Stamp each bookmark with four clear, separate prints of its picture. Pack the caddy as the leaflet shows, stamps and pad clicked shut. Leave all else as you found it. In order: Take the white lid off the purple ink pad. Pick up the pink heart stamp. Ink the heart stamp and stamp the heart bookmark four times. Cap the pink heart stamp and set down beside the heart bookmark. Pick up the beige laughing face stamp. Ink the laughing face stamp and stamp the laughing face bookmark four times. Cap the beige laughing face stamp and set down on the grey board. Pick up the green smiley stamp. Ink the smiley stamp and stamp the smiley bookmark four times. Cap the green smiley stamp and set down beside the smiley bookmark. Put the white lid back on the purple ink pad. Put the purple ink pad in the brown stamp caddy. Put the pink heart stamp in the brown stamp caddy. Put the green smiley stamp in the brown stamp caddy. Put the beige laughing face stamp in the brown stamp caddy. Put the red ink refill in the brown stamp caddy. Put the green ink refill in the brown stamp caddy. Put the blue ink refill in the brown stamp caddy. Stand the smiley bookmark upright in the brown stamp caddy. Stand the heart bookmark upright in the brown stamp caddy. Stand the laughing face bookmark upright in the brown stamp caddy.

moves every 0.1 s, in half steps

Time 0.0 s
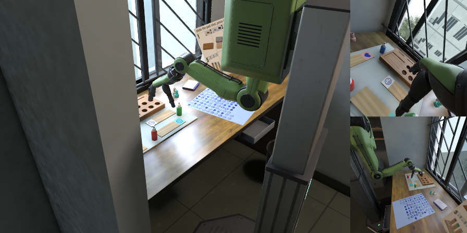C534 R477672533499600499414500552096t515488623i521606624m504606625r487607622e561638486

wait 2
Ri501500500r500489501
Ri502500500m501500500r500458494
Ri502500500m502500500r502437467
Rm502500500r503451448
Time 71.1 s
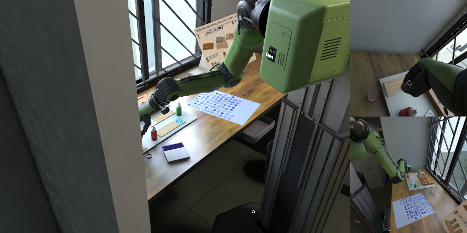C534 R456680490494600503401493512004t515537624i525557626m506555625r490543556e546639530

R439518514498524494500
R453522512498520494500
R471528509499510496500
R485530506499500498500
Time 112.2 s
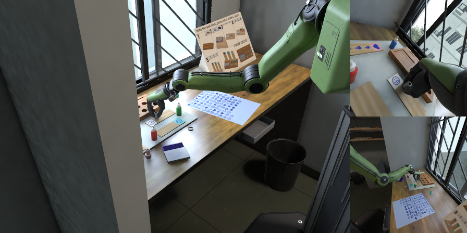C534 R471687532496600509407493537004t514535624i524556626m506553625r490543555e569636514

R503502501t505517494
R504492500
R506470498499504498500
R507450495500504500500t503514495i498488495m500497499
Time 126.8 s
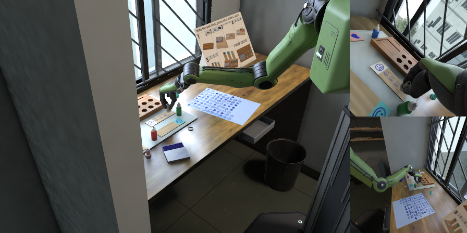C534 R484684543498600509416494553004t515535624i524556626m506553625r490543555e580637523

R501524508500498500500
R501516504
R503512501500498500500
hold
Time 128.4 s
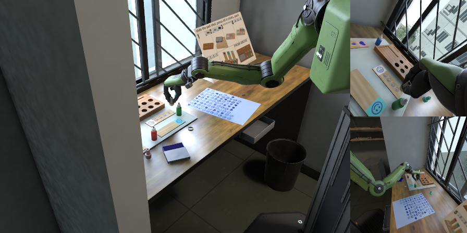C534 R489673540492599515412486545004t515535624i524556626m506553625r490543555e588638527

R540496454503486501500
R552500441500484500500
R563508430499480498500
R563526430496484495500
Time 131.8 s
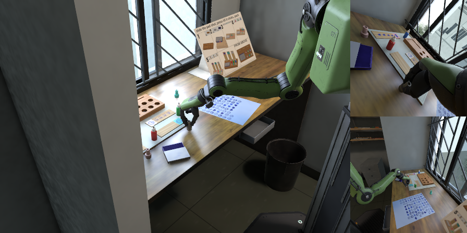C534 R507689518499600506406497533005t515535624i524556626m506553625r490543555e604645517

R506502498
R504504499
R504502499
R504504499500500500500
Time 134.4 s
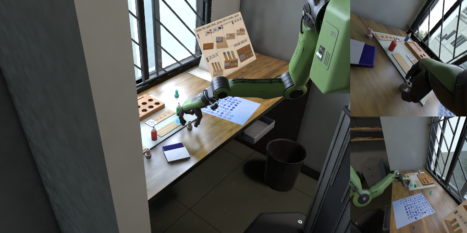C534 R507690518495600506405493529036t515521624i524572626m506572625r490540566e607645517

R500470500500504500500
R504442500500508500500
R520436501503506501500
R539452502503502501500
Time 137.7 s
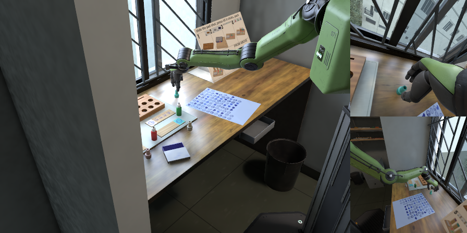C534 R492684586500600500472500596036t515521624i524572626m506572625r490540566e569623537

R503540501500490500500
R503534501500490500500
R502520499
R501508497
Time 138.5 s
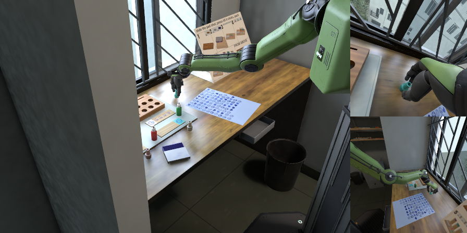C534 R493690586500600500467500595028t515525624i524567626m506568625r490540566e569624535

Rt500504500i500494500m500495500
Rt500504500i500494500m500495500
Rt500504500i500494500m500495500
Rt500504500i500494500m500495500
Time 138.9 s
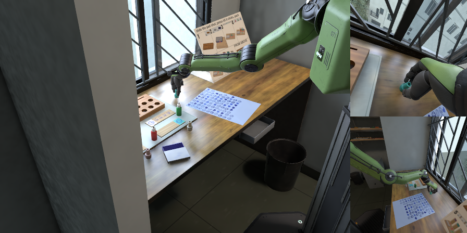C534 R493689586500600500467500595017t515529624i524560626m506562625r490540566e569624535

Rt500504500i500494500m500495500
Rt500504500i500493499m500495500
Rt500505500i500493499m500495500
Rt500500499i500499499m500495500
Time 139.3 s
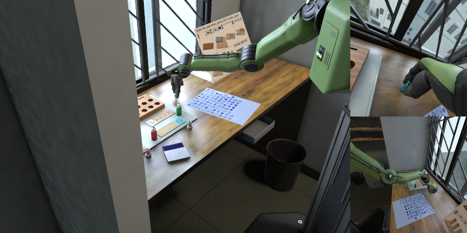C534 R493689586500600500467500595009t514532625i524555626m506556626r490540566e569624535

Rm500495500
Rt501506499i499496499m500499499
Rt501513497i499493498m500498498r500500498
Rt501517496i498492498m500497497r500500497
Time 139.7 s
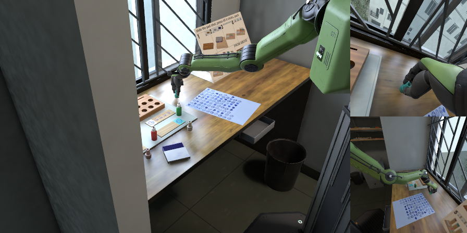C534 R493689586500600500467500595007t514533624i525554626m507555625r490541565e569624535

Rt501514496m499495497r500500497
Ri498492497m499494497r500500497
Rr500500497
Rt503512496i498492497r500500497
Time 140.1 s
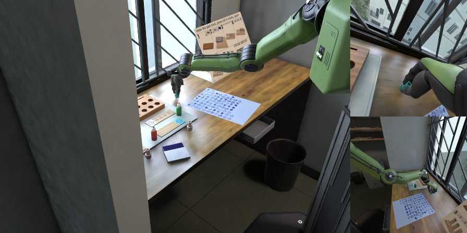C534 R493689586500600500467500595005t514534624i525554626m506555625r490541561e569624535

R500496500
R502472499500508500500r500501497
R502446495500516500500
R509438484501514497500
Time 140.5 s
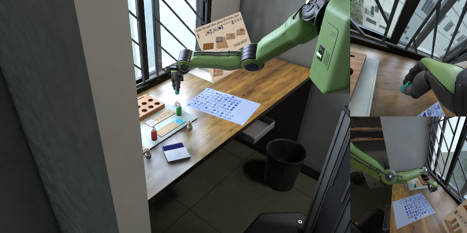C534 R493682585500600500474500597006t514534624i524554626m506555625r490541557e570624536

R516448470502506495500t503514496i497491497m500494497r500501498
R526462451504492490500t503516495i497491496m500493496
R531470436506478487500t503517494i497490495m500492496r500501499
R533478427507470484500i498490496
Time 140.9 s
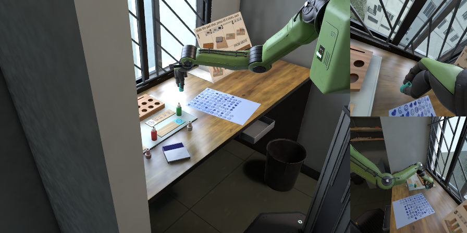C534 R499675575507600505466498594005t514534624i524554625m507555625r490543556e577627538

R533480425505466485500
R527486427506464487500
R522488431504464490500
R519492434503464490500
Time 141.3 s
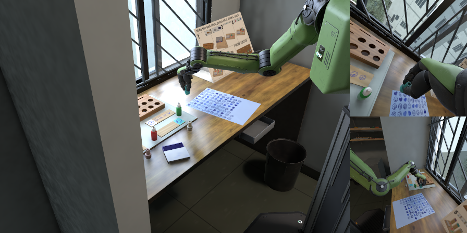C534 R505671561513599511444498583005t514534624i525554626m507555625r490543556e586631538

R517494433503464492500
R518494420500464500500
R521492406497466508500t503515495
R519494402493468509500t502513496i497492497m499493497
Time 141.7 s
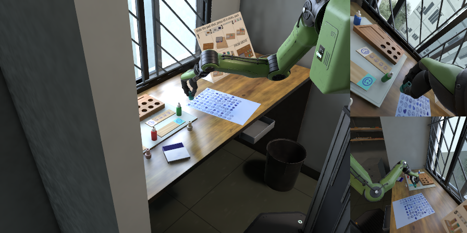C534 R509669544508599514425497566005t515534624i525554626m507555625r490543556e595634535

R514498406493466509500t503515495i497491496
R510502410493464509500t503517495i497490496m499492496
R508502411494464511500
R505504410494464511500
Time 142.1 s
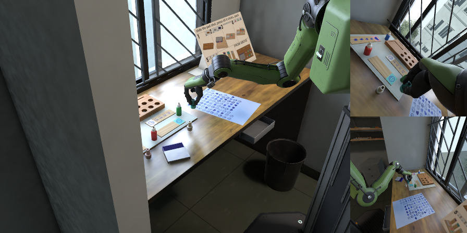C534 R511669526498599511411493546005t514534624i525554626m506555625r490543556e603639529

R501510409494466511500t503514496i497491497m500493497
R488526415492470507500t502513496i497492497m500494497
R469540422493474503500t502512496
R450556440493482498500
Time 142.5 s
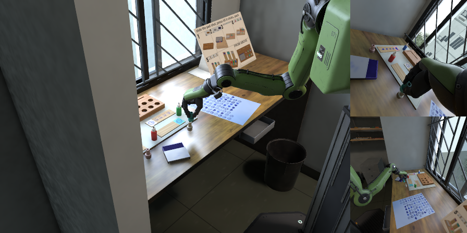C534 R507675510492600505404491527006t514534624i524554626m507555625r490543556e606645517

R441562459494488496500t502514496i498491497
R447556476496494495500t503516495i498490496m499493497
R461540488498496494500t503518494m499492496
R479522495i497490496
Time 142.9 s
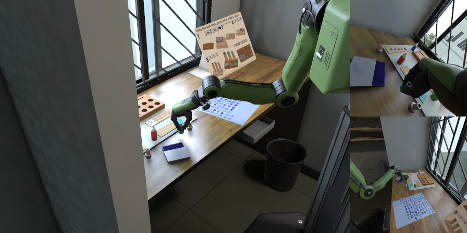C534 R497685505496600503403496523005t514534624i525553626m506554625r490543556e596647507

Rt503515495i497492497m500494497
Rt502512496i497493497m500495497
Rm500495498
hold
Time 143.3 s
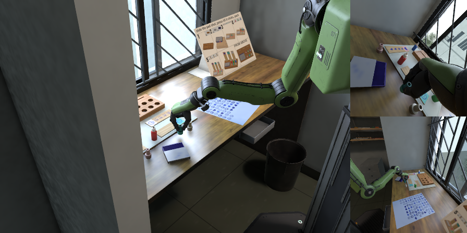C534 R497686505496600503403496523006t514534624i524554626m507555625r490543556e595647506

hold
hold
R497510503
R494518507
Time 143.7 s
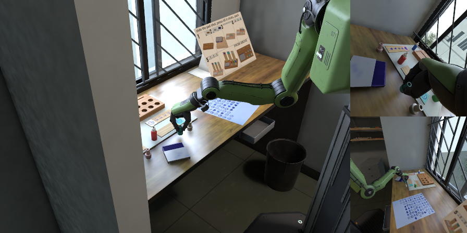C534 R497687506496600503403496523006t514534624i524554626m507555625r490543556e595647506

R488516509498502501500
R485508512498504501500
R485502512500504500500
R489500511500504500500
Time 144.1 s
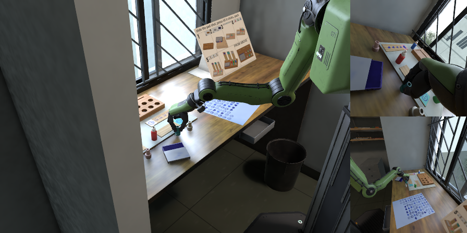C534 R494689508496600503403496525006t514534624i524554626m507555625r490543556e593647507

R492500507
R496500506
R497498503t503515496i498491497m499494497
R497496503t503516495m499493496
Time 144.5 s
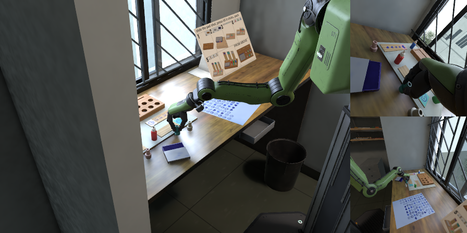C534 R493689509496600502404496526006t515534624i525554626m506555625r490543556e592646507

R498494501t503518494i497490496m499492496
R498494501
hold
Rt502517494
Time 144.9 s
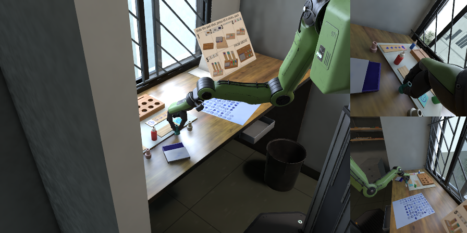C534 R493688509496600503404496526005t515534624i524554626m506554625r490543556e592646507

R502502499
R507506495500498500500
R510506492500496500500
R513504489t501511497i498491497m500495498
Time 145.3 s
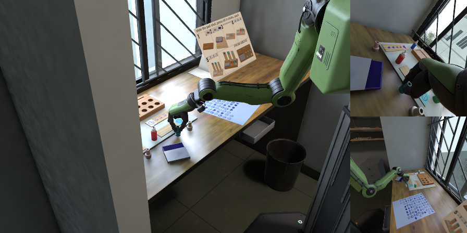C534 R495689508496600503403496525005t515534624i524554626m506554625r490543556e593647507

R515502488500496500500
R515500488500496500500m500495497
R509498490i497492497
R504494494
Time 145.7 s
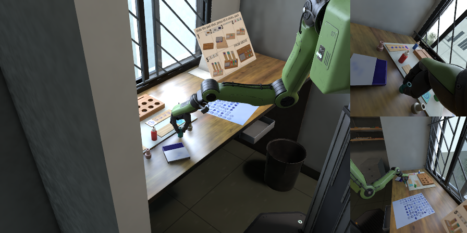C534 R497688505496600502403496523005t514533624i524553626m506554625r490543556e596647506

R501486497
R500478500
R500472500500502500500
R500468500
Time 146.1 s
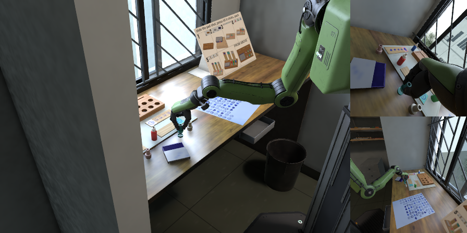C534 R497684505496600502403495524006t514533624i524553626m506554625r490543556e595647506

R500480500500502500500
R500492500
hold
hold
R492502473500492500500
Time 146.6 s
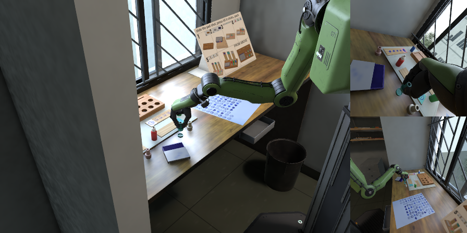C534 R497682505496600502403495524006t514533624i524553626m506554625r490543556e595647507

R482504445498484501500
R473504422496478501500
R473504416499476503500
R478506427499478503500
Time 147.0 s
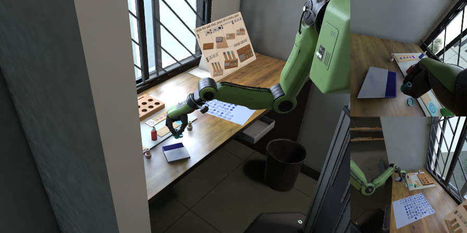C534 R493683494495600501401495513006t514533624i524553626m506554625r490543556e591648496

R484506448498484501500
R492516469t502513496m500496498
R495524483498496501500
R499526492
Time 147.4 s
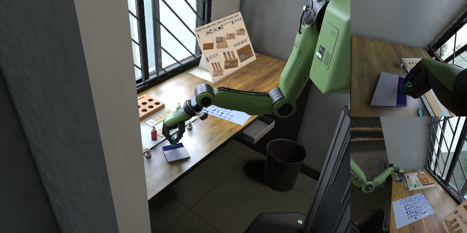C534 R490685485495600499400495503006t514533624i524553626m506554625r490543556e589648491

R499520498
hold
Rt502515495i498492496m499495498
Rt503516495i498491496m499494498
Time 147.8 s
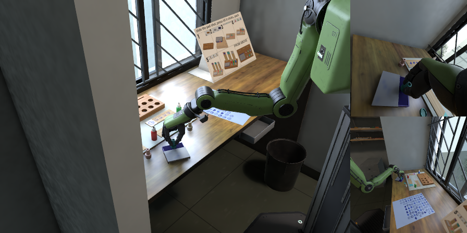C534 R490687484494600499400494503005t514534624i524553626m506554624r490543556e590648490

Rt503518495i497490496
Rt503518494
R500500500
R501492502t503517494m500494497
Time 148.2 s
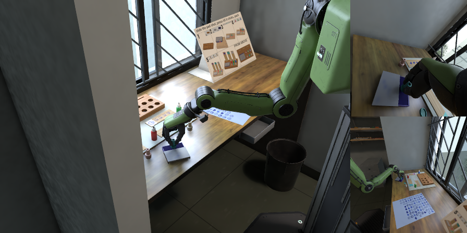C534 R490687484494600499400494503005t514534624i524554626m506554625r490543556e590648490

R501482504
R504474509500504500500t502511497i498491496m500496498
R503478523500508500500
R500488539500512500500
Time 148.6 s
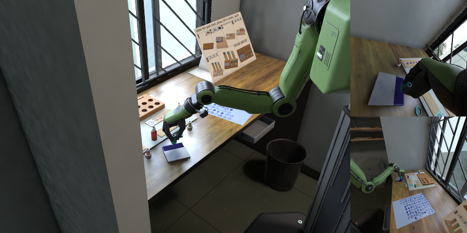C534 R491683487494600499400494507005t514534624i524554625m506554625r490543556e590648492

R498492559500520500500i498492497
R498492581500526500500
R499490595500530500500
R499488600500532500500
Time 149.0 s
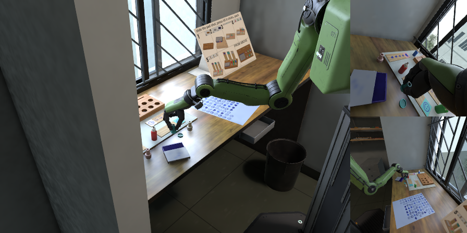C534 R490681504494600500403494525005t514534624i524554626m506554625r490543556e589647503

R499488600500532500500
R499490591500532500500
R499492574500526500500
R500494554502518499500
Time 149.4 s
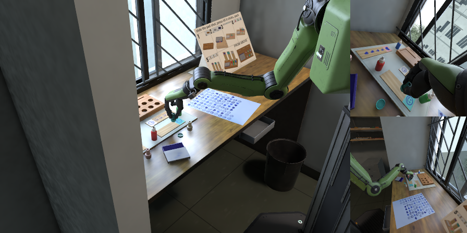C534 R490680519494600501410494543005t514534624i524554626m506554625r490543556e588643514

R501496530
hold
hold
hold
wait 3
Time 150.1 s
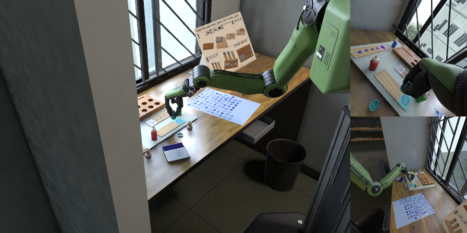C534 R490679523495600502411494546005t514534624i524554626m506554625r490543556e588643517

R500516500
R503532501500498500500
R503538501500496500500
R502532499
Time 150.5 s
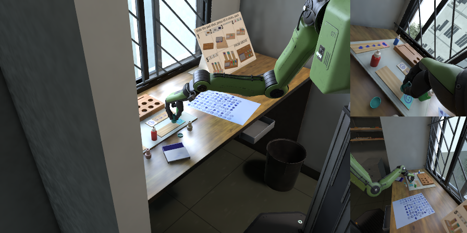C534 R490685523495600502410495544005t514534624i524554626m506554625r490543556e589643516

R499526498501498502500
R500518500501498502500
R500510500500498500500t502513496i497491496
Rt502515495i497490496m500495498
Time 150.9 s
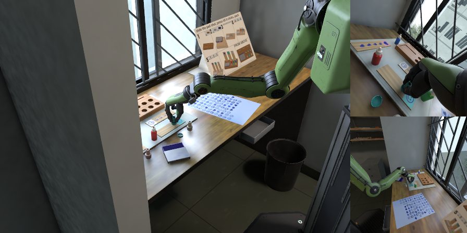C534 R490687523494600502410493543005t514534624i524553625m506554625r490543556e589643515

Rt503516495i497489496
R503510501t503517495m500494498
R503508501t503517494
R503500501499502498500m500494497
R503490501
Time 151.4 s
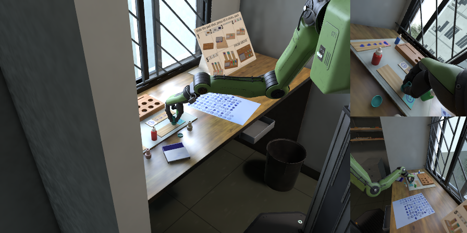C534 R490687523494600502410494543004t514535624i524554626m506554625r490543556e589643515

R502470499499504498500
R502452495500506500500t502512496i498493497m500495497
R501456487501500502500
R501472480501492504500m500495498
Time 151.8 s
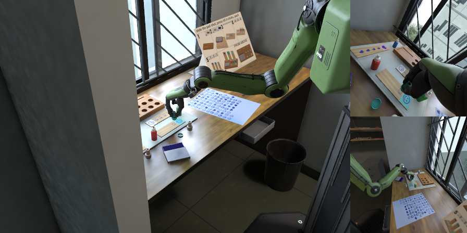C534 R491679521494600502410494544005t514534624i525554626m506555625r490543556e589643516

R501488476503488503500
R500496474503486503500
R502500467502486506500
R502500461502484506500
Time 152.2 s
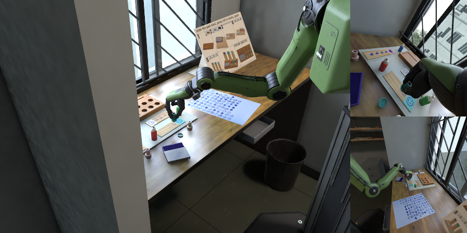C534 R491678516491600503407490536005t514535624i525554626m506555625r490543556e591644514

R502500445501480502500
R498500430500478500500
R498502415499476498500
R497500411498474501500
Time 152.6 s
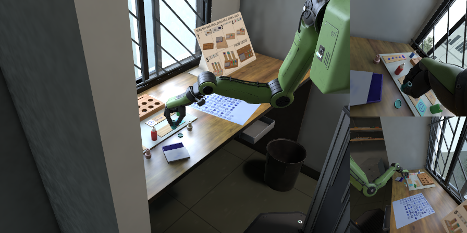C534 R491678501490599501402490520005t514535624i525554626m506555625r490543556e591647505

R497502422500478500500
R497508439499482498500
R498522445498484494500
R498532447499486492500
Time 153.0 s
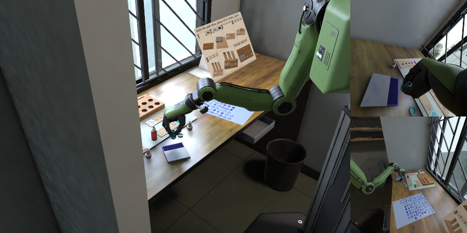C534 R490681488492600500401492507005t514535624i525554626m506555625r490543556e590648495

R499538460498490494500
R498536479499494498500
R499530492
R499522498
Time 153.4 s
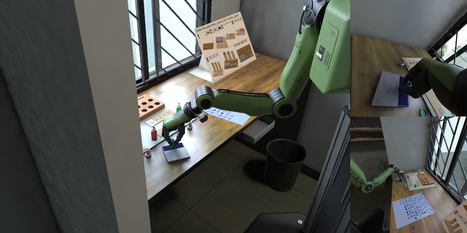C534 R490687484494600499400494503005t514534624i525554626m506555625r490543556e590648491

hold
R502510499499500498500t503514495m500494497
Rt503516495i497492497m500493497
Rt503518494i497491496
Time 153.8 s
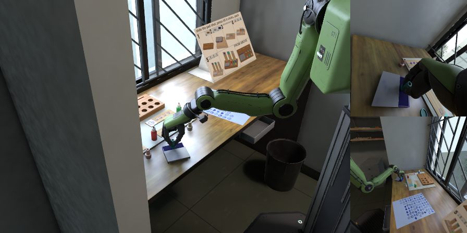C534 R490687484493600499400493503005t514535624i524554626m506554625r490543556e590648490

R503508501
R503500501
R503488501t503517494m499492496
R501468502
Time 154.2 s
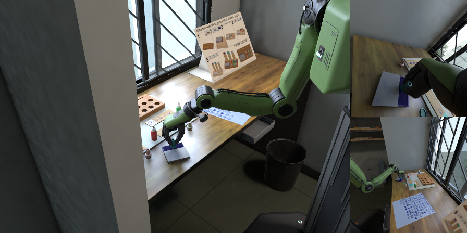C534 R490686484494600499400494503005t514535624i524554626m506555625r490543556e590648490

R500452504500502500500t502512497i498492498m500494498
R498458512500504500500
R498474522501508502500i498492497
R495488543501512504500m500494497
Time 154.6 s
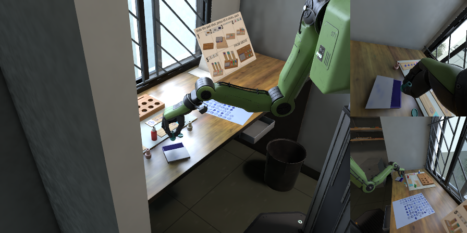C534 R490679487493600499400493507005t514534625i525554626m506555625r490543556e588648492

R495496564501518504500
R493502585501524504500
R490508594501528502500
R488516595500530500500
